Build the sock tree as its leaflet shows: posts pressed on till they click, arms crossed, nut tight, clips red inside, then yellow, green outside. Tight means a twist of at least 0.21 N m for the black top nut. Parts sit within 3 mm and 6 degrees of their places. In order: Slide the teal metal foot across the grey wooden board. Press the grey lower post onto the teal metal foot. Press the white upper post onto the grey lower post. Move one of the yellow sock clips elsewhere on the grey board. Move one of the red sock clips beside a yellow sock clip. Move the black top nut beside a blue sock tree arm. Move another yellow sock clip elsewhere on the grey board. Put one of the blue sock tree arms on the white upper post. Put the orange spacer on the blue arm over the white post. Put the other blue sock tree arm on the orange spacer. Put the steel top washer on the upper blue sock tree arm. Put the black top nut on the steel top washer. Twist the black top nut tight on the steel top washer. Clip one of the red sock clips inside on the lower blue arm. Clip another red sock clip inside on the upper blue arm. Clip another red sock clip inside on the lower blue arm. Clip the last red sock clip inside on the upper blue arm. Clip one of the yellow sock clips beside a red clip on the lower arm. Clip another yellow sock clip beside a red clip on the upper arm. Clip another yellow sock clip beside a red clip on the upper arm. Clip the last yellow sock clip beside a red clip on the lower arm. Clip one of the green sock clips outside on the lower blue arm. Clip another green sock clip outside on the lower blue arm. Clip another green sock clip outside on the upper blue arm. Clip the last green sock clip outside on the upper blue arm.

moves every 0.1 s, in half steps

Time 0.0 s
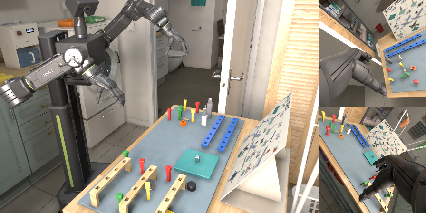C525 R452595471500600500599500488080t513490603i518589604m503590605r489590602l476588586e363586476 L521572559500600500401500512081t513510603i518411604m503410605r489410602l476412586e464527631

R498498503 L498498503
R499494502 L498494503
R499484502e500484500 L498484503e500488496
R499468502e500468500 L496468503e500470496
R496450503e500454500 L496452503e500454496
R496436503e504446497 L496438503e500448496
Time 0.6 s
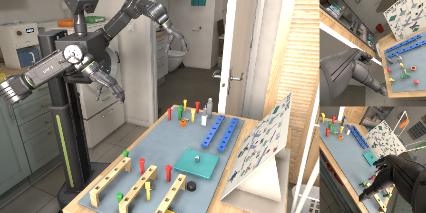C525 R452591471500600500599500488080t513490603i518589604m503590605r489590602l476588586e363582476 L521568559500600500401500512081t513510603i518411604m503410605r489410602l476412586e464523631

R496434503e504444497 L498434503e500446496
R498434503e504442497 L498436503e500446496
R498440503e503442499 L498440503e500446496
R498444503e501444498 L498444503e502448497
R498446503e500446500 L498446503e502448497
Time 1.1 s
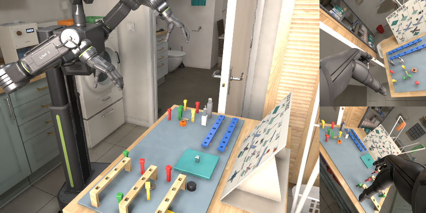C525 R452578471500600500599500488080t513490603i518589604m503590605r489590602l476588586e363570476 L521555559500600500401500512081t513510603i518411604m503410605r489410602l476412586e464511631

R498444503e500446500 L498444503e502448497
R498444503e500446500 L498444503e500448496
R498446503e500446500 L496446503e500448496
R498446503e500448500 L496446503e500448496
R499452502e497448501 L496454503e502450497
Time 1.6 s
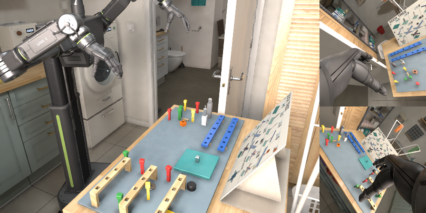C525 R452567471500600500599500488080t513490603i518589604m503590605r489590602l476588586e363559476 L521544559500600500401500512081t513510603i518411604m503410605r489410602l476412586e464500631

R499464502e496456503 L498466503e504458497
hold
hold
hold
hold
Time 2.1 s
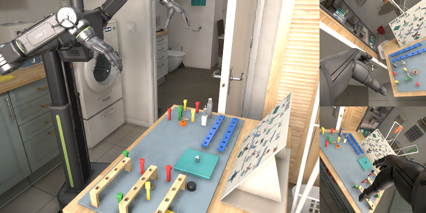C525 R452563471500600500599500488080t513490603i518589604m503590605r489590602l476588586e363554476 L521540559500600500401500512081t513510603i518411604m503410605r489410602l476412586e464494631

B501499499
B504493494
B510483486
B516472477
B520463470
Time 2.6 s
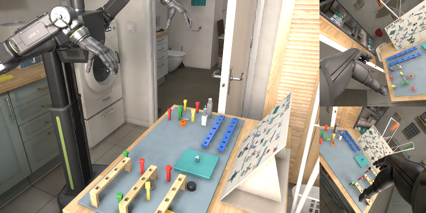C525 R449562460500600500599500483080t513490603i518589604m503590605r489590602l476588586e361554470 L522540545500600500401500517081t513510603i518411604m503410605r489410602l476412586e468495620

B524456464
R497502494 B527450459
B529446455
B530444454
L495496504 B530445454
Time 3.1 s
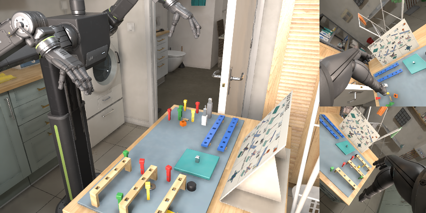C525 R437563420500600500595500468080t513490603i518589604m503590605r489590602l476588586e351554446 L522540492500600500405500532081t513510603i518411604m503410605r489410602l476412586e480494579

B528447456
B526452460
B523458465
B519466471
B514475479
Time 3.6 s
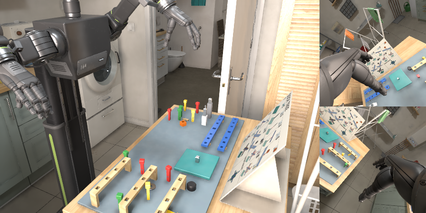C525 R421564390500600501590500456080t513490603i518589604m503590605r489590602l476588586e339554427 L515540450500600501410500544081t513510603i518411604m503410605r489410602l476412586e486494541

B509485487
hold
hold
hold
hold
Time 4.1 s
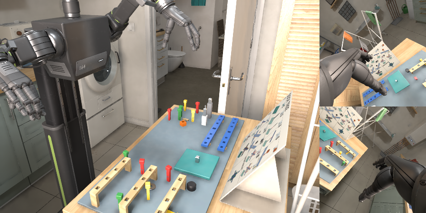C525 R420563389500600500589500454080t513490603i518589604m503590605r489590602l476588586e337554424 L515540447500600500411500546081t513510603i518411604m503410605r489410602l476412586e487494534

hold
hold
hold
R499500506501502498500
R500506504504504497500
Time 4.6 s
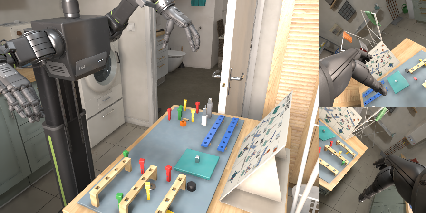C525 R420563388501600501589500454080t513490603i518589604m503590605r489590602l476588586e337554424 L514540446500600500411500546081t513510603i518411604m503410605r489410602l476412586e486494534

R498514499507508495500e501516503
R498524495513510493500e503526502
R500534491517512491500e505536503
R504544493520516488500e506540506
R507552495524518486500e507548508 L500498504
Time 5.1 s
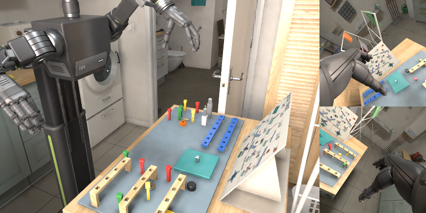C525 R420569387506599510585500448080t513490603i518589604m503590605r489590602l476588586e338559424 L514540446500600500411500546081t513510603i518411604m503410605r489410602l476412586e486495534

R515560497528518486500e512556507
R525568500532518484500e520564505
R537576504537518484500e528570504
R550584512540518481500e537576504
R568588522543516480500e546580503
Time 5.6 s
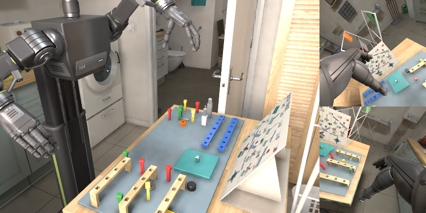C525 R427585387521592534577506437080t513490603i518589604m503590605r489590602l476588586e342572426 L515540446500600500411500546081t513510603i518411604m503410605r489410602l476412586e486494534

R587590533545514481500e559584501
R606590548546510482500e574586498
R628584562546504482500e587584496
R648576580547498485500e602578493
R665562599544492488500e616570489
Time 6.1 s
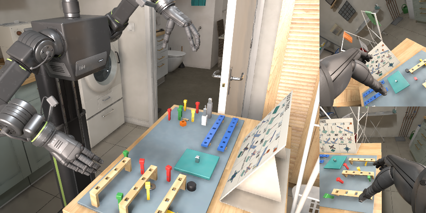C525 R452603399532573561576519438080t513490603i518589604m503590605r489590602l476588586e357589425 L515540446500600500411500546081t513510603i518411604m503410605r489410602l476412586e486494534

R676546619540488490500e629560490
R684530637535482494500e639548488
R685514653530478496500e649532487
R679500668521474500500e656514487
R667488678512470502500e658494487
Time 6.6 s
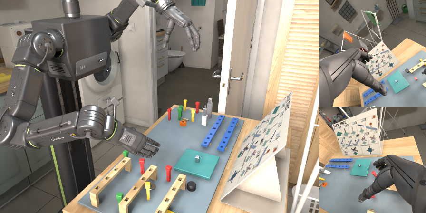C525 R486608425524556579584529454080t513490603i518589604m503590605r489590602l476588586e386598422 L515540446500600500411500546081t513510603i518411604m503410605r489410602l476412586e486494534

R650480682504468505500e658474487
R632478682494468506500e655456488
R612480673483470509500e652440491
R592486659475472509500e643426495
R575492636466476508500e632412498
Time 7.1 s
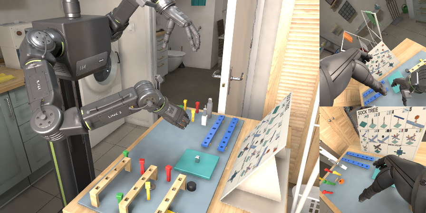C525 R513605461502560580590533472080t513490603i518589604m503590605r489590602l476588586e418589420 L515540446500600500411500546081t513510603i518411604m503410605r489410602l476412586e486494534

R559500611459480507500e621400501
R549506580453486506500e607392505
R541512550449490506500e594386509
R537512520446494502500e582386514
R533510493445498499500e567388515
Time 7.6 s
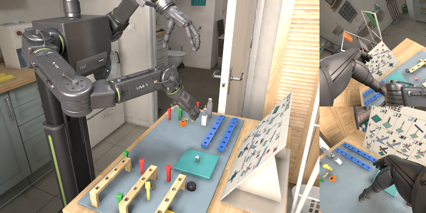C525 R524608476490584553592528472080t513490603i518589604m503590605r489590602l476588586e439568421 L515540446500600500411500546081t513510603i518411604m503410605r489410602l476412586e486494534

R532504472445502497500e556392518
R531498453447504496500e543392517
R529492440450506495500e535400519
R526484432454506493500e528408520 Le502504497
R524478429458508493500e521418521
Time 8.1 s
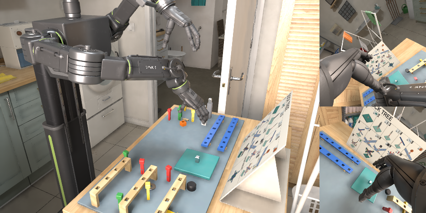C525 R530608464495598521591513461080t513490603i518589604m503590605r489590602l476588586e448546424 L515540446500600500411500546081t513510603i518411604m503410605r489410602l476412586e486494534

R520474431463508493500e516430520
R516474438469508494500e511442518
R514476450476506494500e508460514
R510480462482504495500e506472510
R505486475488504498500e504480509
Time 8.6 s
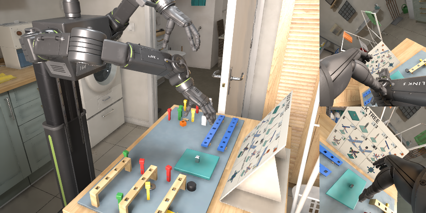C525 R534603452500600502590502456080t513490603i518589604m503590605r489590602l476588586e450535427 L515540446500600500411500546081t513510603i518411604m503410605r489410602l476412586e486494534

R501492489492502498500e503490506
R499494497
hold
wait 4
R497498505
hold
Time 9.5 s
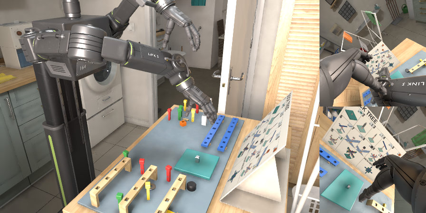C525 R534603451500600500589500455080t513490603i518589604m503590605r489590602l476588586e450533427 L515540446500600500411500546081t513510603i518411604m503410605r489410602l476412586e486494534

hold
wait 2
Lr500501500
Li501500500m501500500r500517501l501507503
Li502500500r501544489l503531505
Lm502500500r502553464l506551488
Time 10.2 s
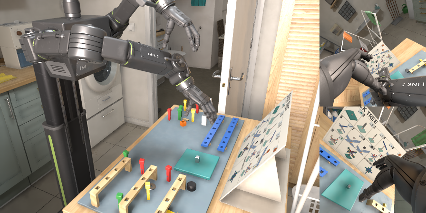C525 R534603451500600500589500455080t513490603i518589604m503590605r489590602l476588586e450533427 L515540446500600500411500546081t513510603i519411604m504410605r490431602l478423590e486494534

Lr502536457l505545464
Ll505522461
hold
hold
Lr500499496l500500498
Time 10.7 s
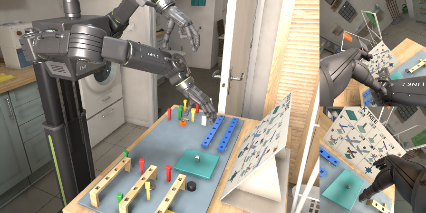C525 R534603451500600500589500455080t513490603i518589604m503590605r489590602l476588586e450533427 L515540446500600500411500546081t513511603i520411604m505410605r492467559l482467551e486494534

Ri499500500m500494500r500499500 Ll500500499
Ri498500500m500472495r500483501l501493503
Ri496500500m501453477r501456489l503469505 Lr500500499
Ri496500500m502457464r502447464l506449488
Rm502477467r502465456l505455464
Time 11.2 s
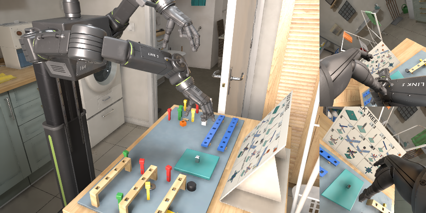C525 R534603451500600500589500455064t513490603i514589604m504544584r490546590l477555590e450533427 L515540446500600500411500546081t513511603i520411604m505410605r492466556l482467550e486494534

Rm501493482r501488468l505478461
Rm500498493r501499488
Rm500499495r500500498
R496500503t500502501i500497501r500500497l500500498 L498494503t500497501i500505501m500503500
R498506503t500508501i500492501l500500499 L498472503t500492501i500511501m500508500e508508498
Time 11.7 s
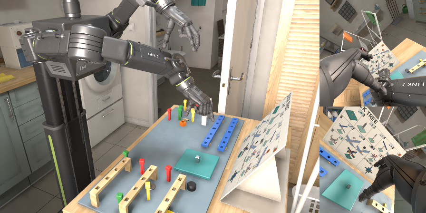C525 R534603451500600500589500455059t513490603i513587605m505536563r492534558l482533551e450533427 L515540446500600500411500546081t513510603i520412605m505411605r492466556l482467550e486494534

R498516503t500511501i500488501 L501452510t500488501i500514501m500512500e514510503
R498526503t500512501i500490500 L516458541t500488500i500512500m500512500
R498532503 L533484576t500489500i500511500m500512500
R498540503i500493499 L547520604t500488500i500511500m500512500
R500546504t500503498i500490499 L552548616t500493500i500504500m500511500
